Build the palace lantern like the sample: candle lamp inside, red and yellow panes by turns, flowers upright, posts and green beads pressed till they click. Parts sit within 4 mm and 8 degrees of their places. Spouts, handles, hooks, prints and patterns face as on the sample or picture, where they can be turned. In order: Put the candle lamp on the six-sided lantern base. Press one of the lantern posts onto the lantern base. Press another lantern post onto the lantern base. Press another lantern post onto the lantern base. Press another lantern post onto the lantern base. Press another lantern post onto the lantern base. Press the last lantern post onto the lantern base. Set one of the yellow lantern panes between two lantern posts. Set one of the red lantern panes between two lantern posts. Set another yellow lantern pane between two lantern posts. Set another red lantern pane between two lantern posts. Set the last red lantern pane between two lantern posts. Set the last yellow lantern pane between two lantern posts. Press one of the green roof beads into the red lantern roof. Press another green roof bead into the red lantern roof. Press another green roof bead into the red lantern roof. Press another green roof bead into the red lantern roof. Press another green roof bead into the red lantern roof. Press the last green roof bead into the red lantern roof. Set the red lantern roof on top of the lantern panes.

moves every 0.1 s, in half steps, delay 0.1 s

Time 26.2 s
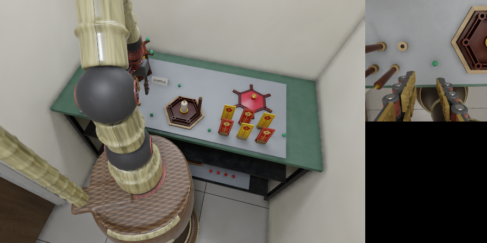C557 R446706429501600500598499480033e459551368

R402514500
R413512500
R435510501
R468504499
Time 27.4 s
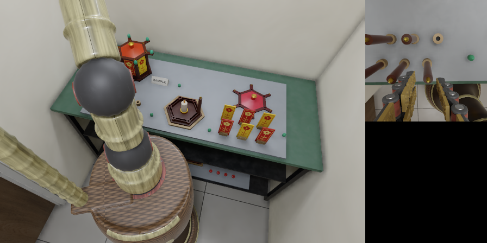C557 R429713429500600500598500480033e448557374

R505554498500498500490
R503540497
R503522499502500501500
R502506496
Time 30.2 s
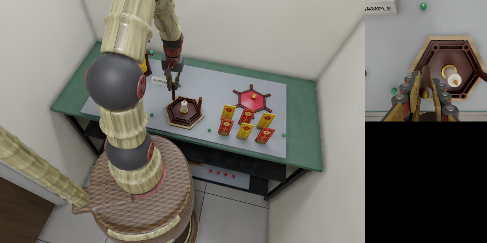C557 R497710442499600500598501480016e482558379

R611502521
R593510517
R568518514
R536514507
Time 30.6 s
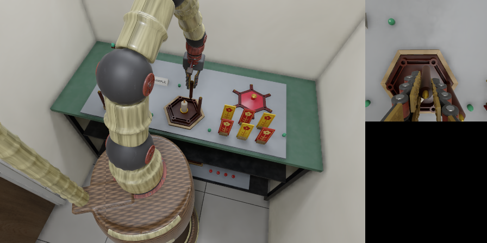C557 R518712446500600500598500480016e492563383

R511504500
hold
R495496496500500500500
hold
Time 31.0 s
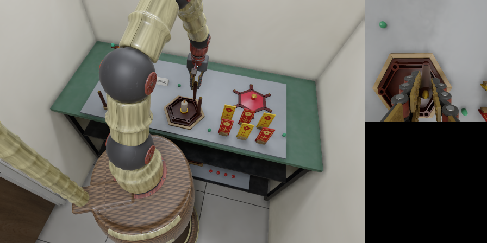C557 R519713446500600500598500480016e493563384

hold
R501502498
R499506497
R497508497
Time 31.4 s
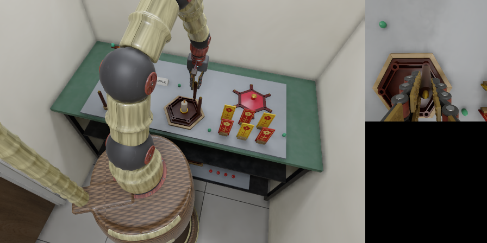C557 R519714446500600500598500480016e493564384

R497508497
R497508497
R499508497
R499508497
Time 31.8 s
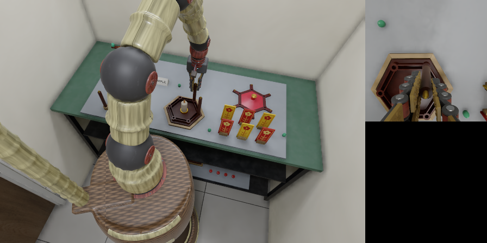C557 R519717446500600500598500480016e494565386

R499506497
R497506497
R497508497
R497508497
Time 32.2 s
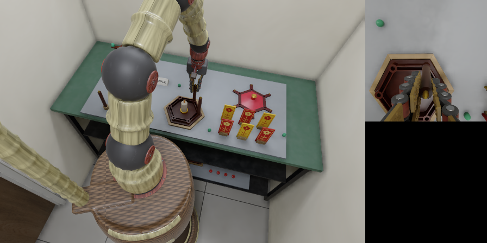C557 R519719446500600500598500480016e494567387

R497508497
R498512495
R498516495
R497520492
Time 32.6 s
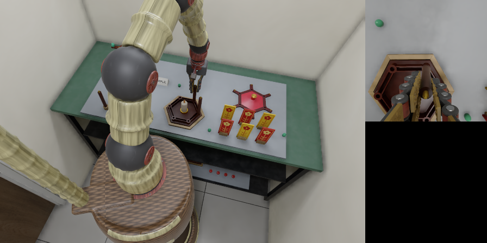C557 R519720446500600501598500480016e495567387

R495524491
R498498499500500500500
R497496497
hold
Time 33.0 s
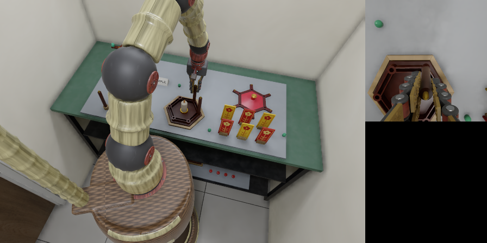C557 R519720446500600500598500481016e494568387

hold
hold
hold
R496494494498500499514
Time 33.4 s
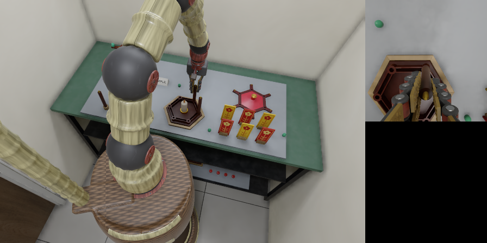C557 R519720446500600501598500481016e494567387

hold
hold
R495496496499500502500
hold
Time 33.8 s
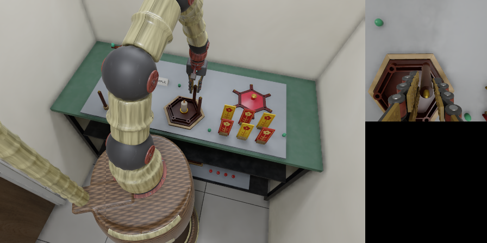C557 R519720446500600500598500480030e494567387

R501496498
R501492498
R499464497
R496430498
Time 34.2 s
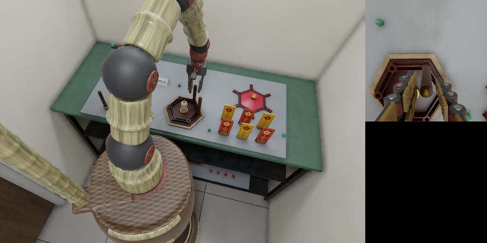C557 R519717446500600500598500480030e494565385

R496400498
R488394497500500500503
R457418499
R419454501
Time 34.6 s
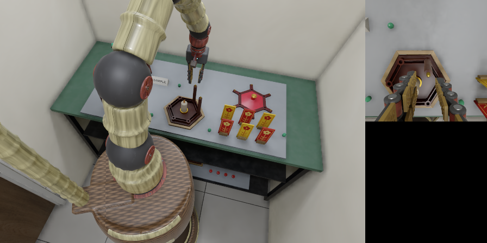C557 R515697446500600501598500480030e488554376

R393488501
R387506500
R388514498
R388514498
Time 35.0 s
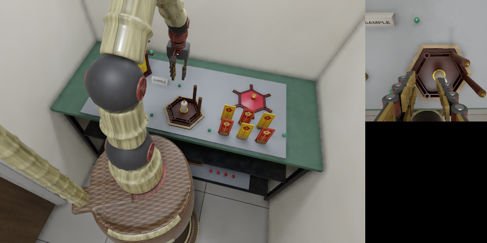C557 R492698447501600500598499480033e477553375

R386516497
R388516498
R387516500
R387516500
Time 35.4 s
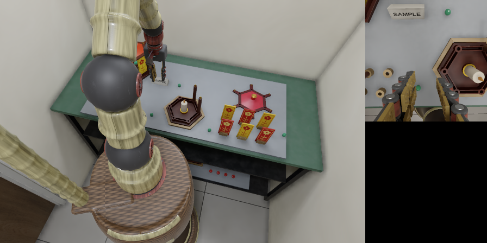C557 R467701447501600500598499480033e467554377

R388516498
R390516499
R390516499
R390516499
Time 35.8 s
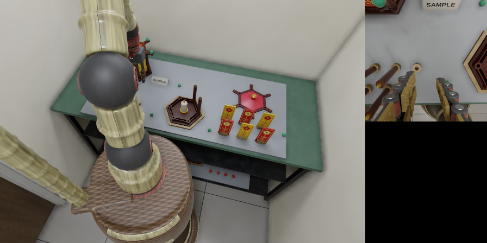C557 R443705447501600500598499480033e455557380

R400514501
R415514501
R448506500
R484500497
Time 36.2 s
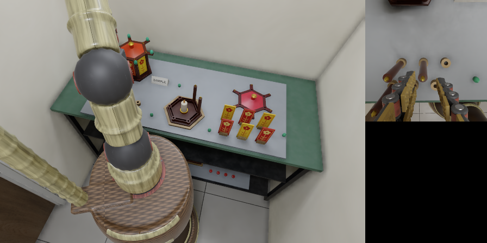C557 R424709448501600500598499480033e446560382

hold
hold
hold
hold
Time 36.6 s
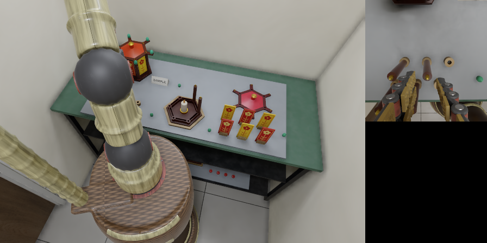C557 R425708448500600500598500480033e446560382

R502524501
R506548502
R508558501
R504552500500500500490
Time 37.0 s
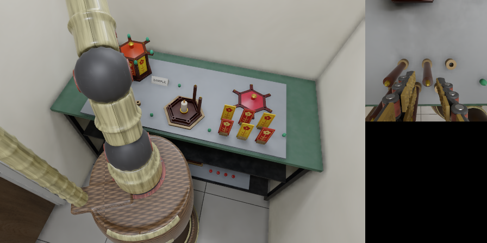C557 R425717449500600500598500480033e445565387

R504536495
R502518496
R502506496
hold
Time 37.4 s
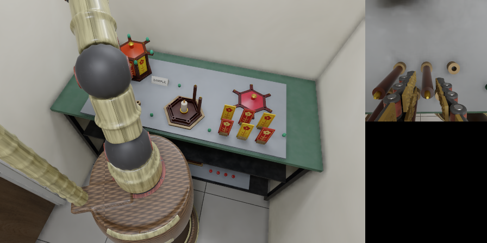C557 R425723448500600500598500480023e444569390

hold
R503496499500500500477
hold
R503496499
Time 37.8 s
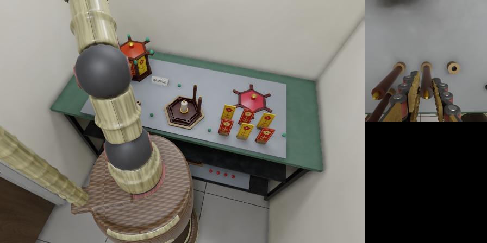C557 R425723448500600500598500480017e444569390

hold
hold
hold
R503492499
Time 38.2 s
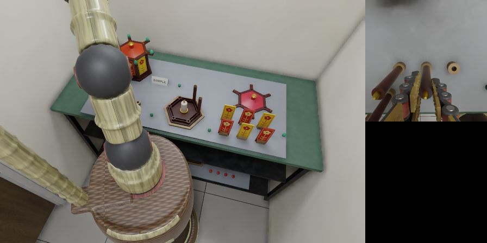C557 R425723448500600500598500480016e444569390

R503470499
R509446495
R532430485
R558430475
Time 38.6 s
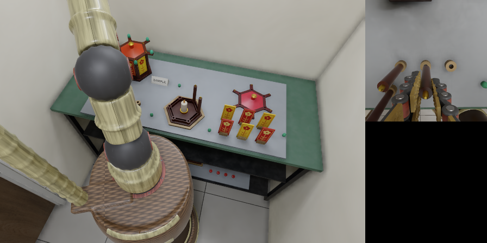C557 R429712446500600500598500481016e447562384

R581448467
R592468463
R597484461
R599492461
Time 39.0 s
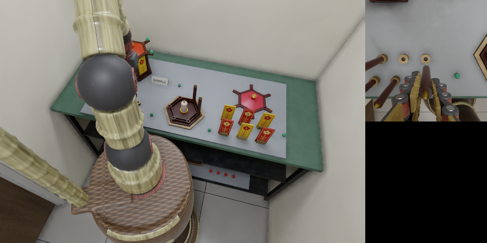C557 R446706439499600500598501480016e458554376

R600498460
R600500458501500498500
R599502457
R599504457
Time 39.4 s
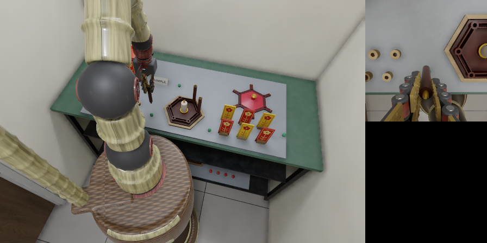C557 R470706429499600501598501480016e467551370

R600506460
R600506460
R600508460
R599508457
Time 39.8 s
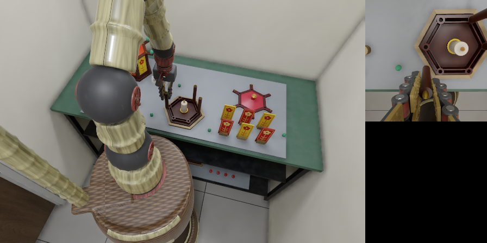C557 R489708422499600501598501480016e477550366

R598510459
R592512461
R574518468
R553522477
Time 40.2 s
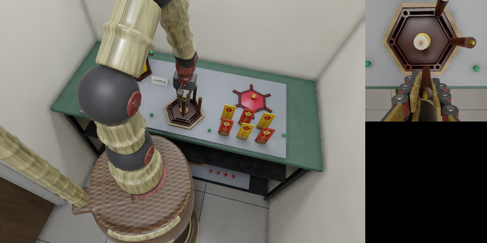C557 R508711414499600501598501480016e487552365

R527516488
hold
hold
R497496497
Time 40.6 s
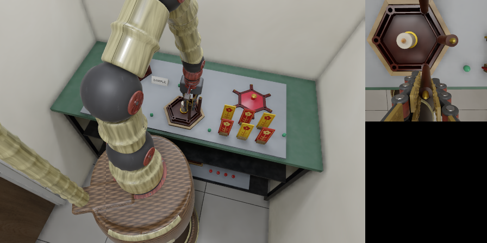C557 R512713413500600500598500480016e489553366

hold
hold
hold
R499496497
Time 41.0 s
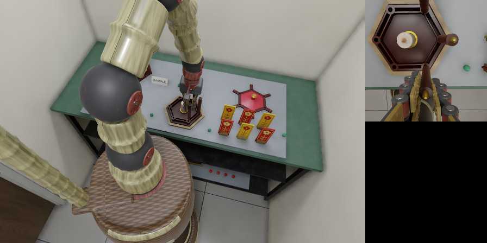C557 R512713412500600500598500480016e489553366

hold
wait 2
R497500497
R495504496
R495506496
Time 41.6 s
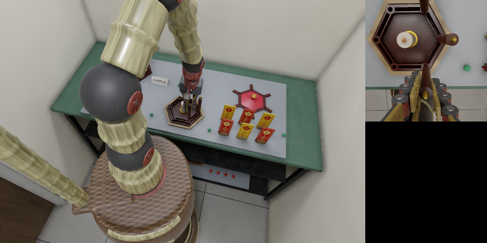C557 R511714412500600500598500480016e489553366

R494508498
R496508498
R499508497
R499508497
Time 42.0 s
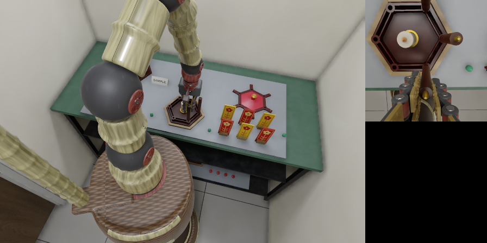C557 R511716412500600500598500480016e489555368

R499508497
R499508497
R499508497
R499508497
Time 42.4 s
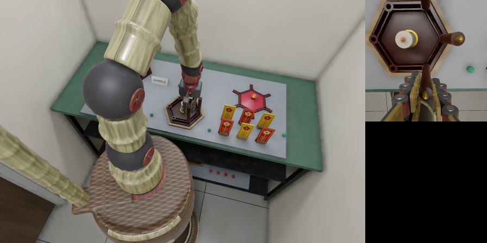C557 R511719412500600500598500480016e490556369

R497508497
R498508495
R498512495
R496516494
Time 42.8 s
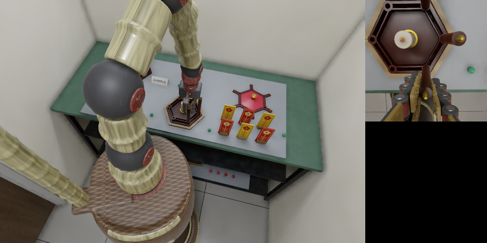C557 R511720412501600501598500480016e491557370

R497520492
R500498500500500500500
R497496497
hold
